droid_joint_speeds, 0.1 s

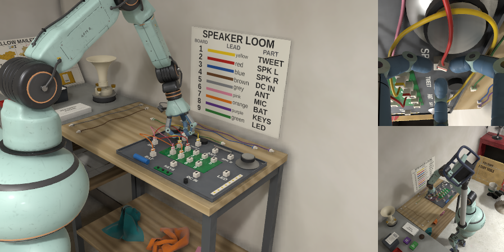R joints -3 45 100 -35 32 61, 521 -51 25, 7 -30 -95, 88 -43 20, 25, tips 0 -21 133, 18 10 132, -17 10 133. Torso joints 306. Base. Camera -412 -900 603, 69 61 -39, 67 -74 2

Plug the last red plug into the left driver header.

[-0.13, -0.01, 0.19, -0.84, -0.14, 1.26, 0.82, 0.000, 0.000, 0.000, 0.000, 0.000, 0.000, 0.000, 0.000, 0.000, 0.000, 0.000, 0.000, 0.00]
